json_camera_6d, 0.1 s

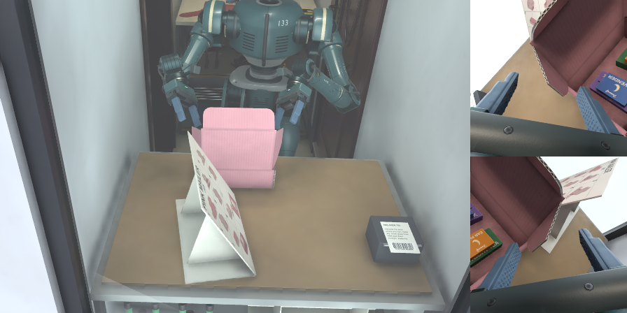R -139 -111 1462, 32 89 -34, -45 -17 -88, 80. L 152 -105 1478, -34 87 -37, -53 15 84, 80. Base. Camera 1769, 4 -82 -57
{"right": {"position": [-0.139, -0.111, 1.462], "rotation": [0.836, -0.429, -0.341, -0.446, -0.171, -0.878], "gripper": 0.080}, "left": {"position": [0.152, -0.105, 1.478], "rotation": [-0.781, -0.475, -0.405, -0.527, 0.152, 0.836], "gripper": 0.080}, "base": [0.000, 0.000, 0.000]}

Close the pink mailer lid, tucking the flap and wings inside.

{"right": {"position": [-0.142, -0.113, 1.459], "rotation": [0.900, -0.389, -0.196, -0.284, -0.184, -0.941], "gripper": 0.080}, "left": {"position": [0.156, -0.108, 1.474], "rotation": [-0.859, -0.440, -0.264, -0.371, 0.177, 0.912], "gripper": 0.080}, "base": [0.000, 0.000, 0.000]}
